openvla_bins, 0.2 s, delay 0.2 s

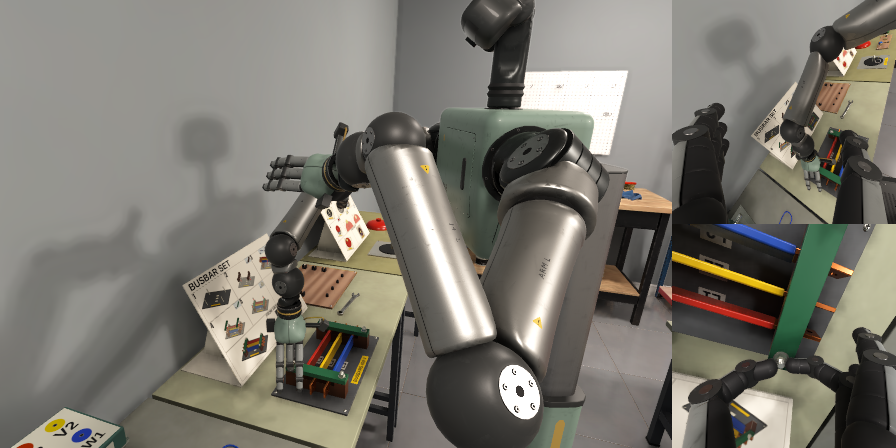R -113 360 992, 0 96 29, 5 29 -96, 7, tips 0 -16 128, 23 82 143, 0 9 130, -23 85 143. L -54 -66 748, -39 9 91, 88 34 34, 126, tips 0 76 145, 23 -74 147, 0 -74 147, -23 -74 147. Base. Camera 1548, 1 -95 -31

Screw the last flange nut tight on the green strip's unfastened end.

128 132 129 129 135 131 1 128 128 128 128 127 128 128 128 128 128 124 130 128 128 128 128 128 128 255 128 128 128 128 128 128 128 128 128 128 128 128 128 128 128
